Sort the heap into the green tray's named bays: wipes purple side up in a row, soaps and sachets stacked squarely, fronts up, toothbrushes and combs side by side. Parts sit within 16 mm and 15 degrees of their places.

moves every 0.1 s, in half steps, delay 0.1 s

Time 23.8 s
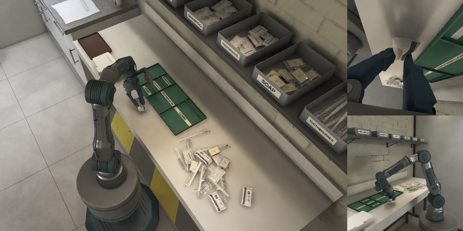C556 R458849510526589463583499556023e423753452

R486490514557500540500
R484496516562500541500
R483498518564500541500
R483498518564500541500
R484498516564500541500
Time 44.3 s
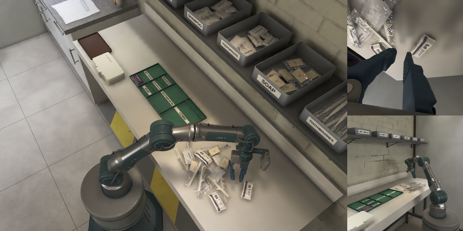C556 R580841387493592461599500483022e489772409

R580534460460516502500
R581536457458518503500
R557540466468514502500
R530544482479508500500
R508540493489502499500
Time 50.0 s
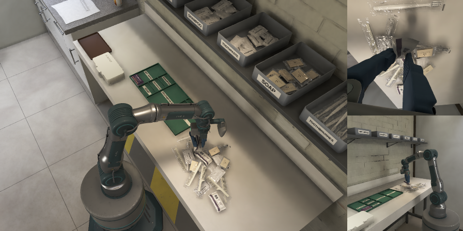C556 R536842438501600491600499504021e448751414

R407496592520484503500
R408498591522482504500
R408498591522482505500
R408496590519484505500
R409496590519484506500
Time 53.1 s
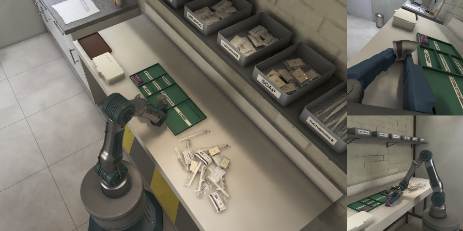C556 R451854521450538578584500554021e445753429

hold
R502498494500500500531
R504498491
R505498489
R504498491
hold
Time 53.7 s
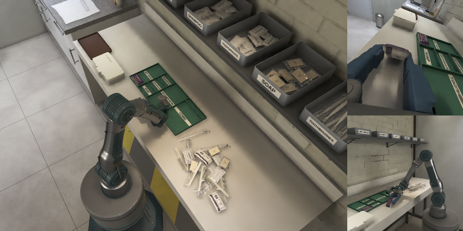C556 R452854520451538578584500553052e445753429

R499492497498498499500
R497470498483498489500
R496448495466500479500
R490444486449500468500
R489456481441500463500
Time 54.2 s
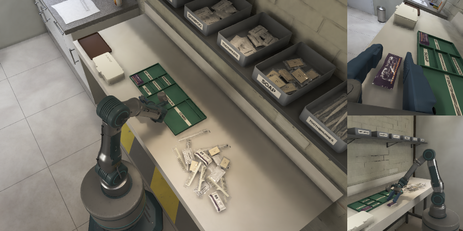C556 R452849519453550572584501554052e437750421

R490470479437500458500
R488482475435502457500
R487488472433502456500
R485488471434502459500
R489490476442502464500
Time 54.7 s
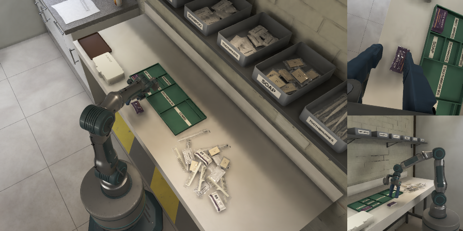C556 R449842514480593532584500554052e426748412

R491494480456500472500
R495496485475500484500
R498498489489500495500
hold
hold
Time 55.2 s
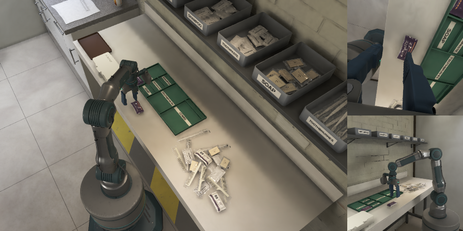C556 R447840511501600501584499554052e427749421

hold
hold
R498498496
hold
R497498498
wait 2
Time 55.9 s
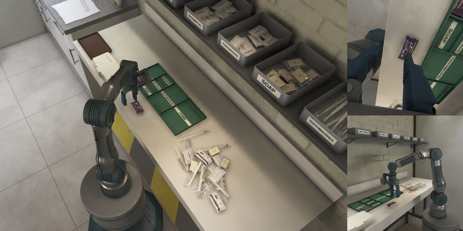C556 R447840510500600500584500554052e427749421

hold
R517516504502504497500
R533536512504508493500
R541552517505510492500
R537554516505510491500
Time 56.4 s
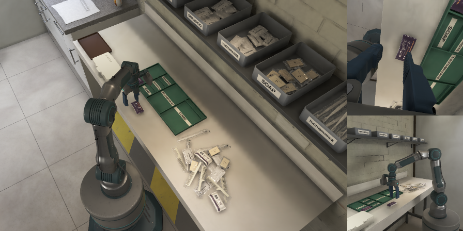C556 R450844512502600501586498552052e428749423

R524550510503508495500
R512546502502504497500
R503542499
R499538497
R499522497501500498500
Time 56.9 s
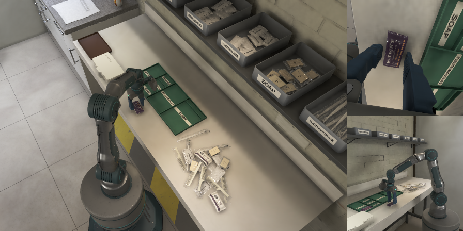C556 R456858514506600503588493547052e430751430

R499506497501500498472
R496496495
R492496494504500497500
R490498493
R490498493502500496500
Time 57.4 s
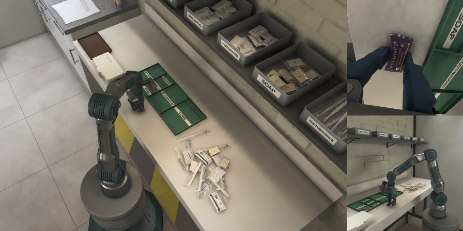C556 R455861514508600504588491547026e430751430

R494498494
hold
hold
hold
hold
hold
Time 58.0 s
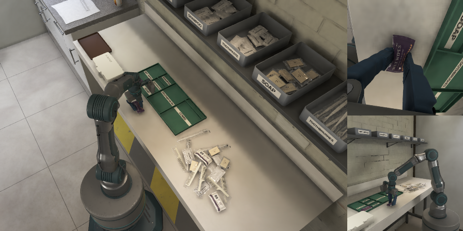C556 R454861513509599505588490547025e429750429

R501496498
hold
hold
hold
R499464497
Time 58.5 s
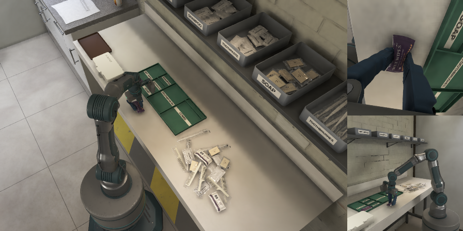C556 R454861514509599505588490547025e429750429

R500430504
R503420533
R509440568500498500500
R516468602500496500500
R518488619500494500500
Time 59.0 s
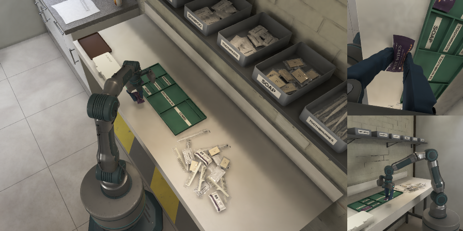C556 R456847523509599505587490547025e429751430

R518498624500494500500
R519500625
R518498624503496499500
R518500624503494499500
R519502616503494499500
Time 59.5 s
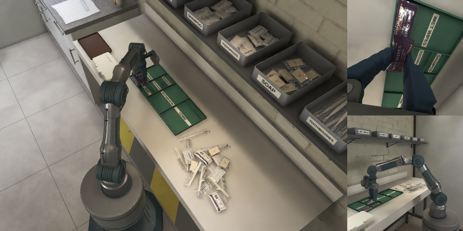C556 R460846556509600504585490551025e435763458

R517508602
R510522570502498501500
R506536539501498503500
R503542514500498504500
R501540503500500504500
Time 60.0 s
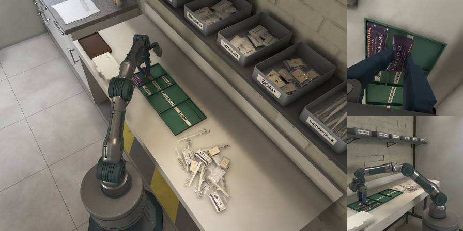C556 R463852576507600504584492554025e439780479

R499528497
hold
hold
hold
R501496498498500503519
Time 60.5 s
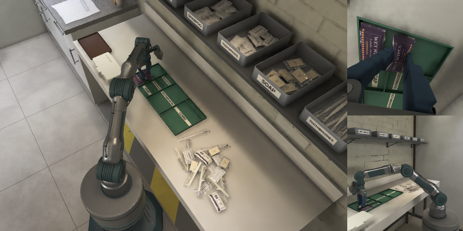C556 R463857576506600504584493554025e440782481

R503496499495500508500
R504496500494500510500
R503498499495498508500
R503496499495498508500
R504498498495500508500
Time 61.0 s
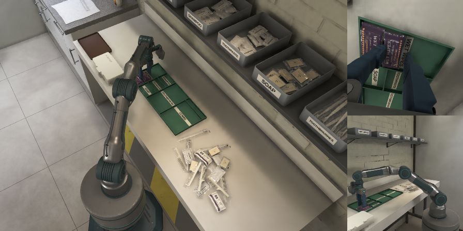C556 R464857577499600499584501554044e442787484

R504498498
R499494497
R497472498502500497500
R494450494504500493500
R483430486504500493500
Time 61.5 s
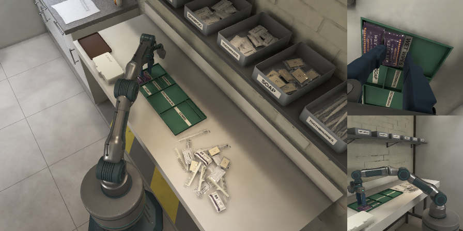C556 R465854577497600498584503554044e444790486

R474426478503500495500
R469432478
R471446479
R483468486
hold
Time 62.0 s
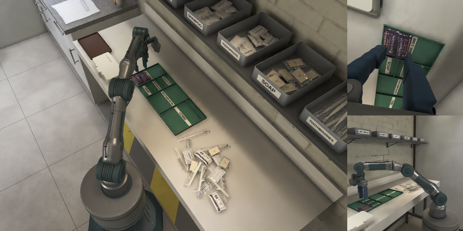C556 R458838573500600500584500554044e439781480

R499498497
hold
B500501500
B500509500
B500523500
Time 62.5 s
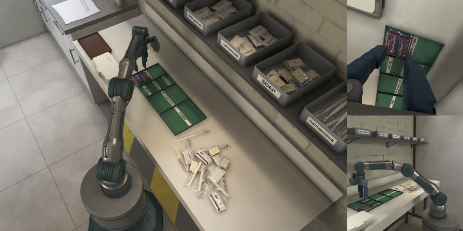C556 R458838573500600500584500554044e439781480

B500539500
B500550500
B500555499
B500553499
B500545500
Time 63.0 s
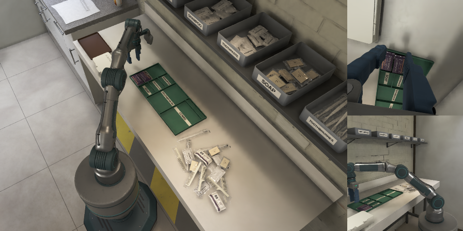C556 R446838592500600500584500554044e428781497

B500531500
B500514500
hold
hold
hold
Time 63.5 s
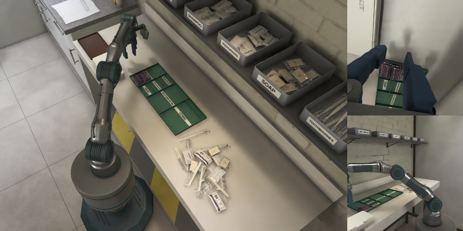C556 R441838600500600500584500554044e421780507

hold
R514496466500500500508
R533496431500502500500
R548492400
R552494389
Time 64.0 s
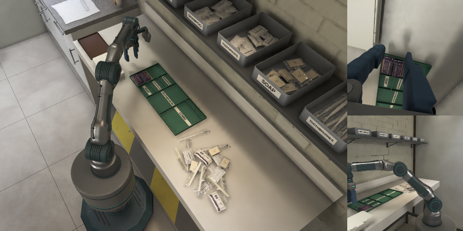C556 R445838592500600500585500553052e422775501

R557496384500502500500
R558496383
R557496382498502499500
R557496382498502499500
R556496382
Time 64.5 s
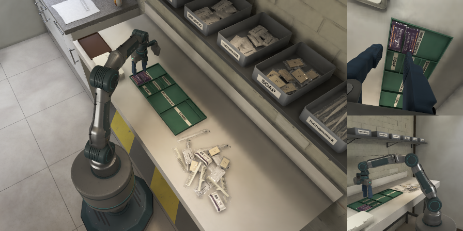C556 R460838562500600500585500552052e423759477

R558496383498502499500
R557494383
R557496382498502499500
R557496382
R559496381498502499500
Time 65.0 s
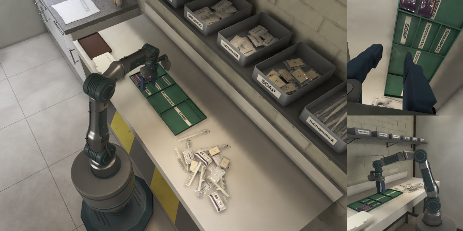C556 R474837532499600500586500551052e421751457

R560496382499504497500
R560496382
R558496383
R557496383497502498500
R557496383
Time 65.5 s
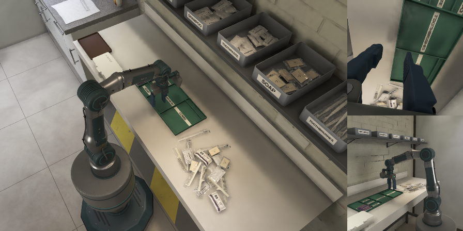C556 R489837502500600501587500549052e418749444

R558496381
R559496382498502499500
R559496382
R559496384496502498500
R559496384496502498500
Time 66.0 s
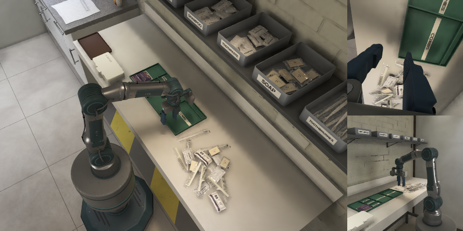C556 R504837471500600501588500548052e417748439

R559494384
R559494382498502499500
R559496382496504498500
R558496382
R558496384
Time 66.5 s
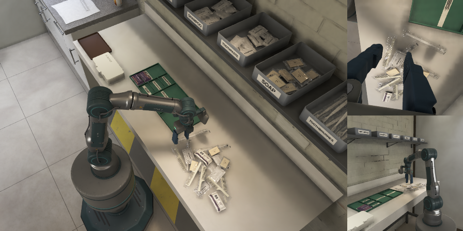C556 R519836441500600501589499546052e425750436

R558496384497502501500
R558496384
R560496382496502498500
R559496382496502498500
R558496384
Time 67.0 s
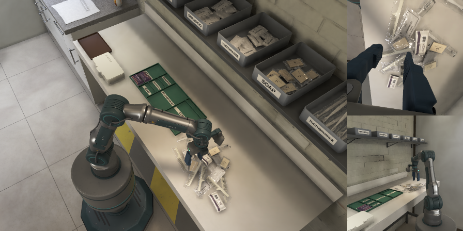C556 R534836411500600501590500544052e440754428

R558496384498502499500
R558496383
R557496383498502499500
R554498388498502499500
R545498406
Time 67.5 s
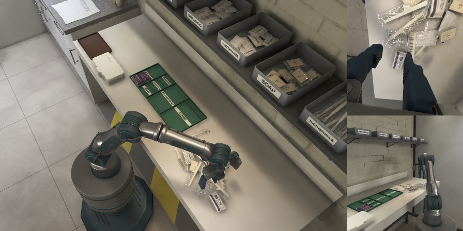C556 R549836381499600501590500543052e459764415

R534498430
R518496462
R504498486498502499500
hold
hold
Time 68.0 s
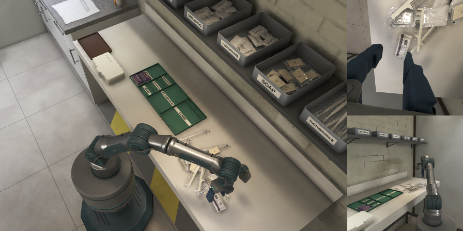C556 R556836368499600501591500542052e469774406

hold
hold
R497496503
R496496505
hold
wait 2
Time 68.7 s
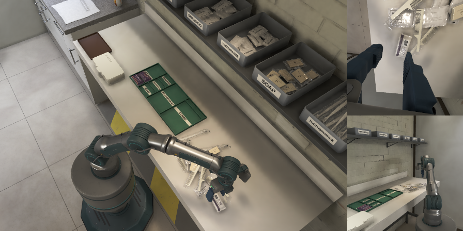C556 R556836369500600500591500542052e468774407

R504508502483500490505
R509520500465500480500
R511528501450500470500
R515536496442498464500
R516538499438496463500
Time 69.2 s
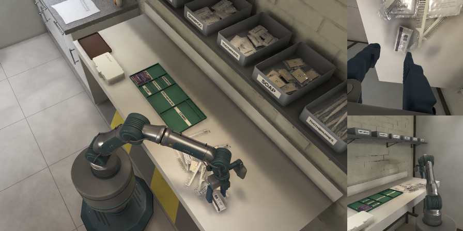C556 R558841368514596475591498542057e461766414

R515536500443496465500
R512538503459496475500
R507542503475496482500
R502544501487498490500
R497542501
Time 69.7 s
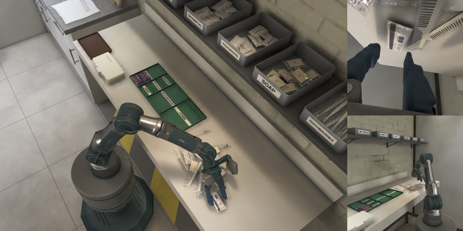C556 R561853368536575444588493547057e455761423

R490532498
R483520494500500500465
R485506495
hold
hold
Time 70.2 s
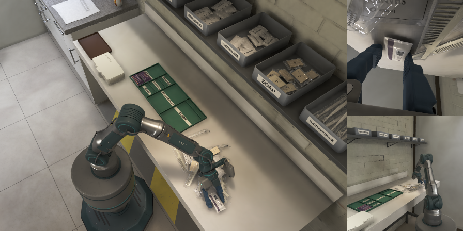C556 R559859367536574443588493547043e456762423

hold
hold
hold
hold
R498464499507504508500
R495430502517506516500
